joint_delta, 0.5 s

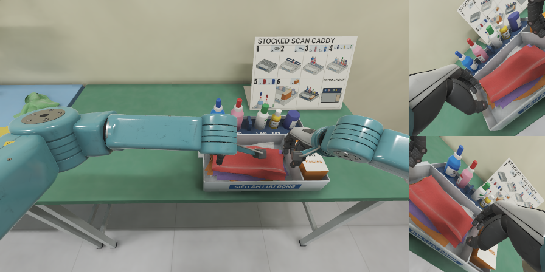R joints 56 62 -66 126 37 -75 65, 451 -254 122, -3 0 -100, 100 -2 -3, 30, tips 15 24 125, 21 69 125, 4 70 125. L joints 78 8 -90 102 37 -92 92, 453 -42 130, -2 0 -100, -100 2 2, 31, tips 15 -24 124, 21 -70 125, 4 -70 126. Torso joints 343. Base. Head 0 49. Camera 134 0 576, 66 0 -75, 0 -100 0

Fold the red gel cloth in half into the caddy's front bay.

R528579542568568489488518t500491500i500508500m500508500 L543595534655547433516519t500509500i500492500m500492500 B500500500 E499500
